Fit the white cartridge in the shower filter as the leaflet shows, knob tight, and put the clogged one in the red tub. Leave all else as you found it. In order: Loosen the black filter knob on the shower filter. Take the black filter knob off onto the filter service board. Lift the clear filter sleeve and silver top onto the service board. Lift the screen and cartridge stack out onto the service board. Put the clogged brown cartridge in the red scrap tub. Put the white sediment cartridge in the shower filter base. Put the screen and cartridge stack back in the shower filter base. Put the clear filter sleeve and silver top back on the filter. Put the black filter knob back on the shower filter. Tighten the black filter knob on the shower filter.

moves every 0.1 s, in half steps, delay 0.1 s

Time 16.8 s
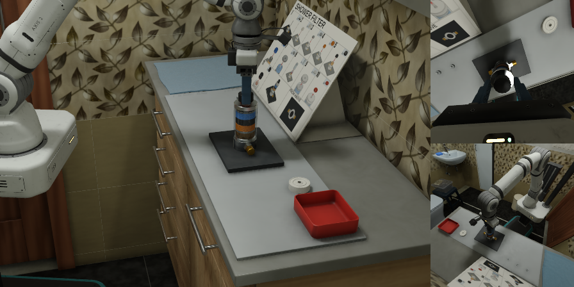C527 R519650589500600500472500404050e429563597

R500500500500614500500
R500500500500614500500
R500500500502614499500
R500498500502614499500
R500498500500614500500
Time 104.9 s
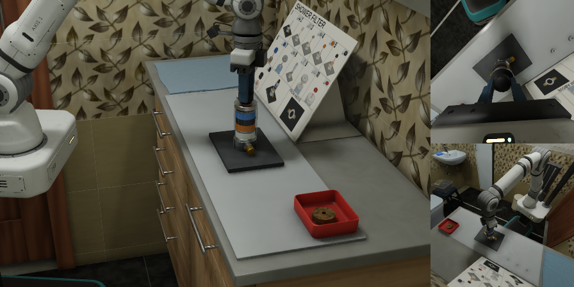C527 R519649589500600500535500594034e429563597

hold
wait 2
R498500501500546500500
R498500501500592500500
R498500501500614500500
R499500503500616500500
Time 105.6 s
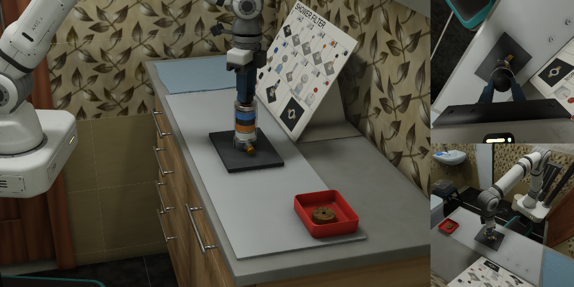C527 R519649589500600500569500572034e429563597

R499500503500616500500
R499500503500616500500
R501500502500614500500
R502500503502614499500
R502500503502616499500
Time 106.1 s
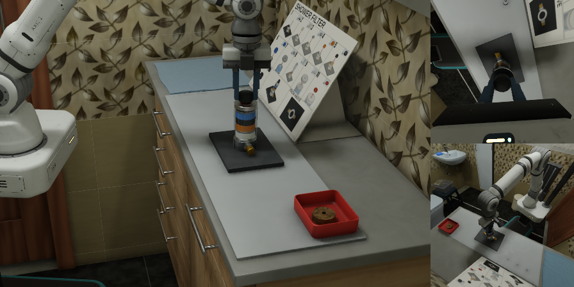C527 R518649589500600500598500478034e429563597

R502500503502616499500
R502500503502616499500
R504500502502616499500
R504500502502616499500
R504500502502616499500
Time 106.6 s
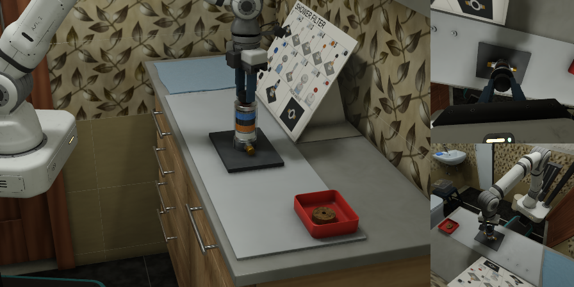C527 R518649589499600500532500405034e429563597

R504500502502616499500
R504500500502616499500
R504500500502616499500
R504500500501616497500
R504500500501616497500
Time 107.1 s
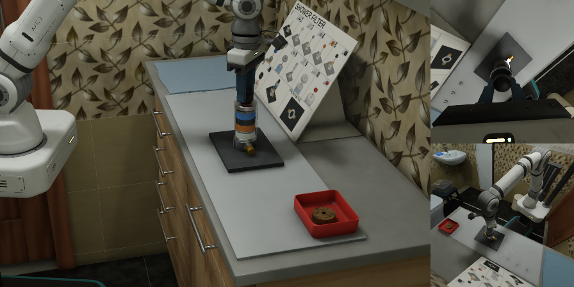C527 R518649590499600500435500424034e429563597

R503500498502616499500
R503500498501616497500
R503500498499616498500
R503500498500616500500
R501500497499614498500
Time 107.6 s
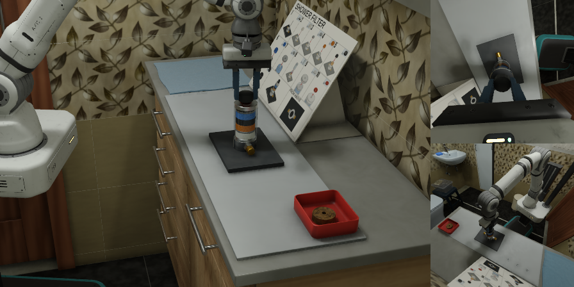C527 R519649590499600500401499517034e430563597

R501500497499614498500
R501500497500616500500
R501500497500616500500
R499500498499608498510
R499500498499570498509
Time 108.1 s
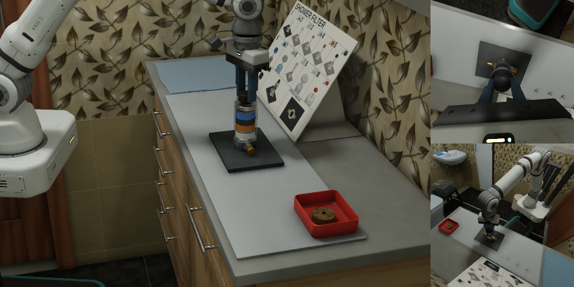C527 R519649590500600500463500593034e429563597

hold
R500500500500504500500
R500500500500492500507
R500500500500454500500
R500498500500412500500
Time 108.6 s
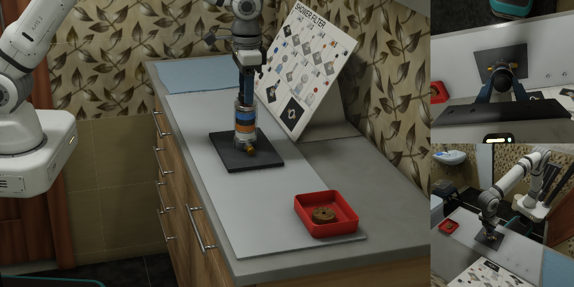C527 R519649589500600500478500598045e429563597

R500498500500390500500
R500500500500386500500
R500500500500386500500
R500500500500384500500
R500500500500384500500
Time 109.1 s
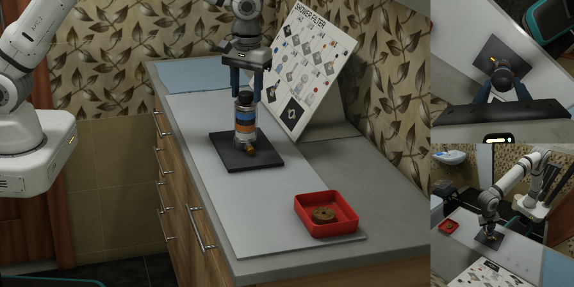C527 R519649589500600500407500537050e429563597

R498500501500386500500
R498500501500386500500
R500498500499386498500
R500498500497384499500
R500500500498384501500
